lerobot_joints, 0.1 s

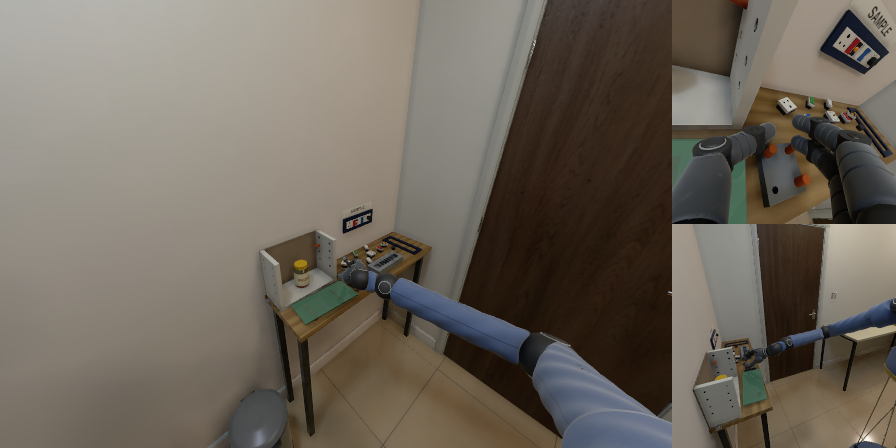R joints 41 48 -51 104 -9 -60 138, 975 -332 96, 88 -14 -46, 7 -91 42, 19, tips 0 -22 177, 15 19 178, -15 20 178. Torso joints 705. Base. Camera 145 -33 735, 87 -25 -42, -27 -96 0
{"j1.pos": 40.6, "j2.pos": 47.6, "j3.pos": -50.8, "j4.pos": 104.0, "j5.pos": -9.4, "j6.pos": -60.5, "j7.pos": 137.7, "grip.pos": 13, "thumb_x.pos": 0.0, "thumb_y.pos": -21.7, "thumb_z.pos": 176.6, "index_x.pos": 15.2, "index_y.pos": 19.4, "index_z.pos": 178.1, "middle_x.pos": -15.2, "middle_y.pos": 20.4, "middle_z.pos": 178.3, "t1.pos": 705.1, "forward.pos": 0.0, "left.pos": 0.0, "turn_left.pos": 0.0}

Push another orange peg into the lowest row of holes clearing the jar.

{"j1.pos": 39.4, "j2.pos": 47.1, "j3.pos": -48.1, "j4.pos": 103.8, "j5.pos": -12.0, "j6.pos": -60.1, "j7.pos": 140.8, "grip.pos": 13, "thumb_x.pos": 0.0, "thumb_y.pos": -22.1, "thumb_z.pos": 176.8, "index_x.pos": 15.2, "index_y.pos": 19.8, "index_z.pos": 178.2, "middle_x.pos": -15.2, "middle_y.pos": 20.7, "middle_z.pos": 177.9, "t1.pos": 705.1, "forward.pos": 0.0, "left.pos": 0.0, "turn_left.pos": 0.0}
